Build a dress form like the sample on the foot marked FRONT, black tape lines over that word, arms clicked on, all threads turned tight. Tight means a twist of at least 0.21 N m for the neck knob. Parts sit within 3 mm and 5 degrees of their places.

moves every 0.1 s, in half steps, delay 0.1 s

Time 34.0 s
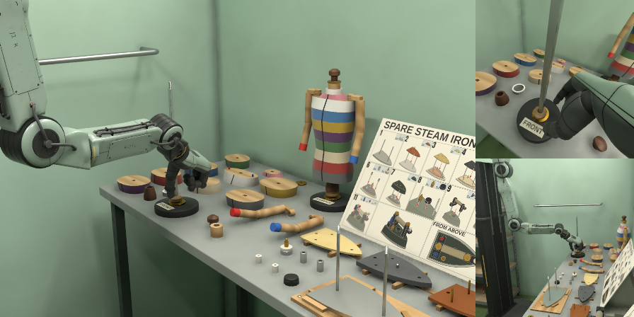C516 R460624640476592532576498565032t519521649i520592650m508552589r487548579e395566534

R442448467498528501500
R432460485498528501500
R430468499500526502500
R435476515500522502500
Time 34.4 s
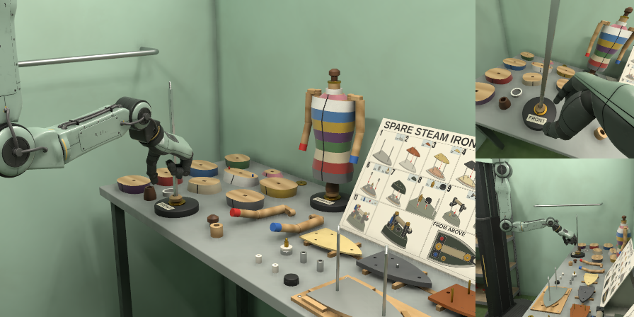C516 R446613635483592536589499545032t519521649i520592650m508552589r487548579e387566523

R437484528500522502500
R440492541500526502500
R445498556500528502500
R451508574500530500500
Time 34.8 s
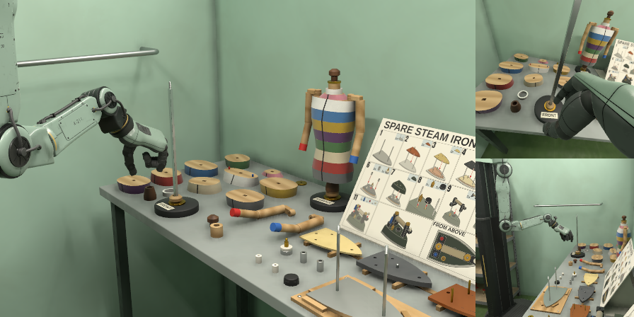C516 R435611642489592538596499529032t519521649i520592650m508552589r487548579e390566526

R458522586500532500500
R470532587501530502500
R482538582501526502500
R490544572500520502500
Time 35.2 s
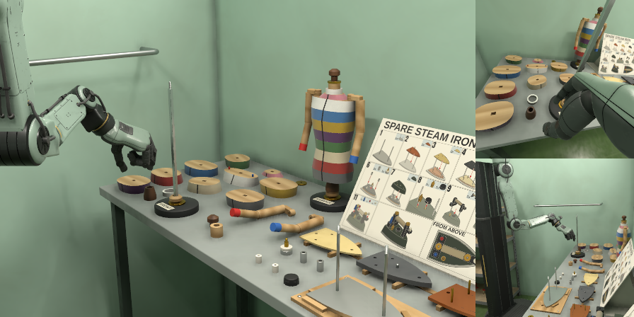C516 R427616660498591541600499505032t519521649i520592650m508552589r487548579e392565548

R495550561500516500500
R498550549500514500500
R501546531500508502500
R501534515500504500500
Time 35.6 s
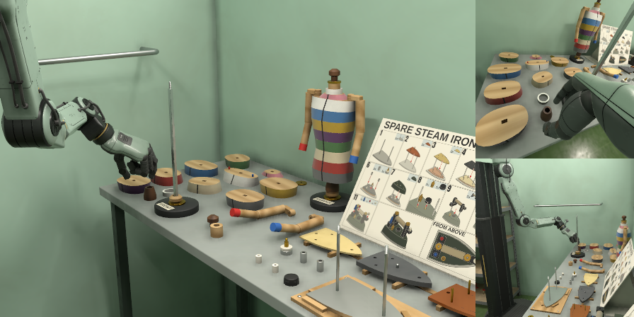C516 R427628674503591540600500493032t519521649i520592650m508552589r487548579e392560565

R501516502
R500502500
hold
hold
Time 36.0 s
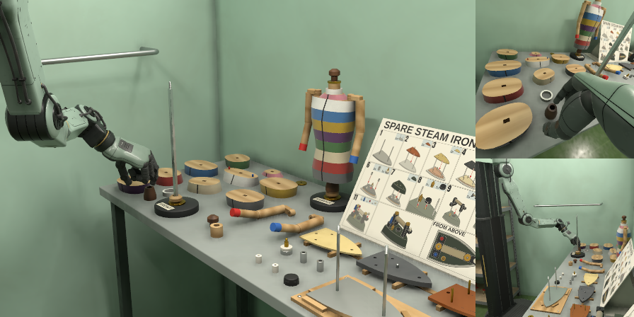C516 R427631674504591540600500492032t519521649i520592650m508552589r487548579e392560566

hold
hold
hold
R514502501
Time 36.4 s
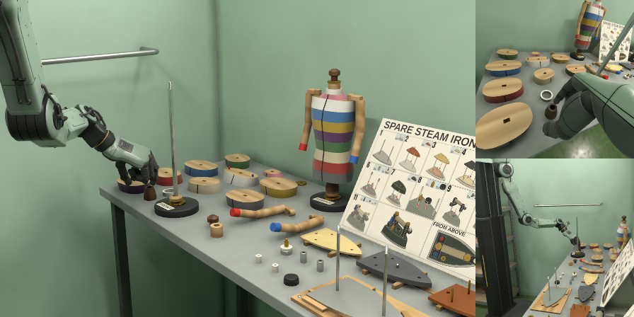C516 R427631674504591540600500492032t519521649i520592650m508552589r487548579e392560566

R526506502500500502500
R526518504
R520528503
R512532501
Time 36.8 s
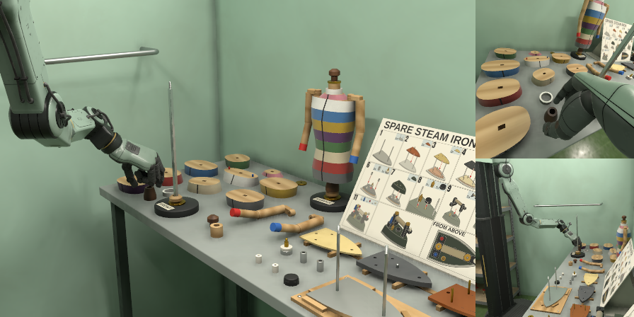C516 R432635675503592540600501492032t519521649i520592650m508552589r487548579e394559568

R504532501
R500526500
R500518500
R500510498
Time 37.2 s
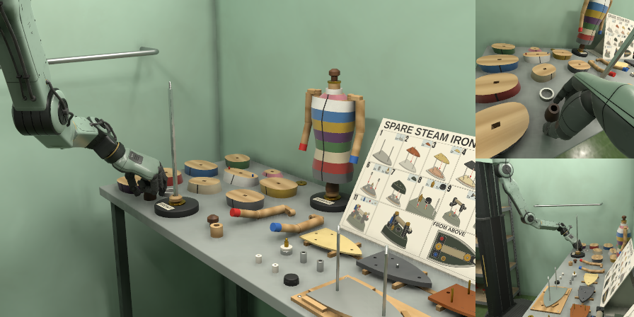C516 R432640675503592540600500492032t519521649i520592650m508552589r487548579e394558571

hold
hold
Rt500503500i500497500
Rt500506500i500494500
Ri500494500
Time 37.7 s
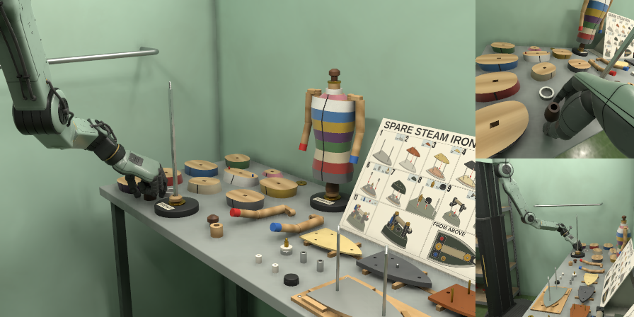C516 R432641675503592540600500492028t520523649i520589650m508552589r487548579e394558571

Rt500505500i500494500
Rt500504500i501493500
Rt500504500i501493500
Rt500504500i501493500
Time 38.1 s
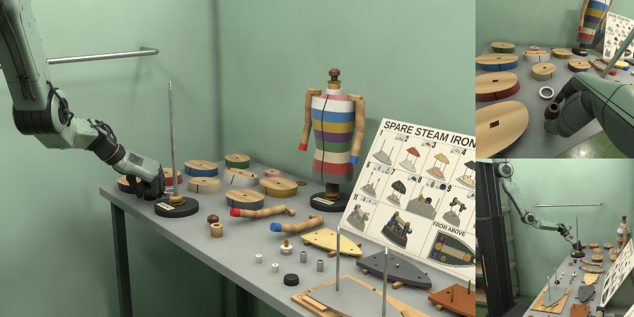C516 R432641675503592540600500492020t520528649i520583651m508552589r487548579e394558571

Rt500504499i500495499
Rt501509498i501491497m500500497r500501497
Rt501514497i501487496m500500496r500500496
hold
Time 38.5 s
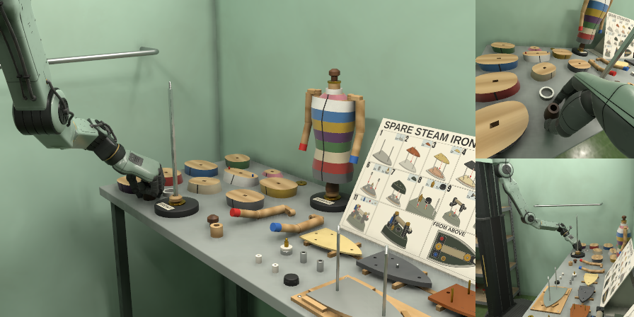C516 R432641675503592540600500492019t520529649i520580650m508552587r487549577e394558571

Rt501515497m500500496r500500497
Rm500500496r500500497
Rt501514497i502487497m500500496r500500497
Rm500500496r500501497
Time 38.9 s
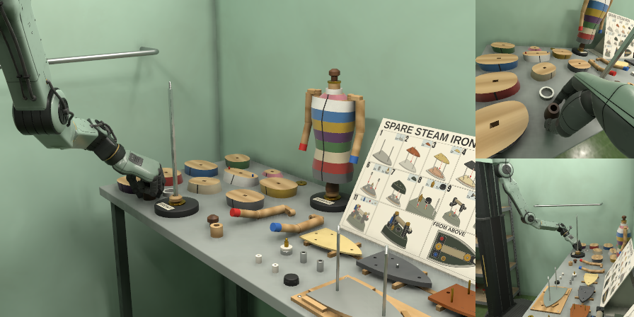C516 R432641675503592540600500492018t519529649i520580650m508552582r487548573e394558571

R500494500m500500496r500501497
R502464500
R501428502t502514497m500501497r500501497
R504406507502496500500
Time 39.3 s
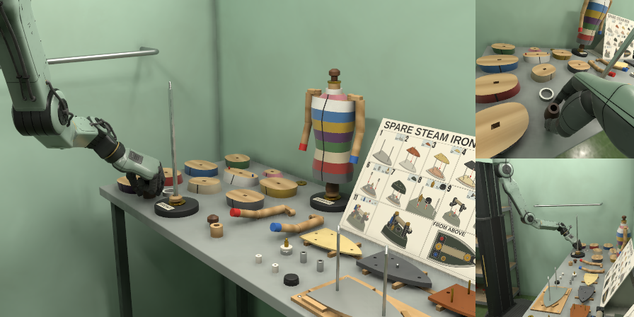C516 R433633675503591540600500492018t519529649i520580650m508553577r487550570e394559568

R510398511500492500500
R513394516500490500500m500501499r500502499
R516394518500486500500
R517396516500482500500
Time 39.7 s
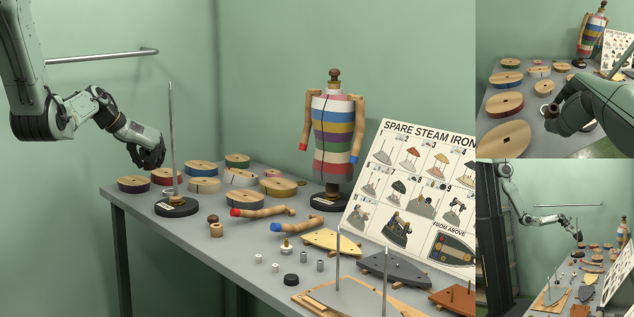C516 R435609678500591541600500500019t519529649i520580650m508554576r487552568e395560565

R517394515500480500500
R518392511500476500500
R519394507500472500500
R520396501500470500500
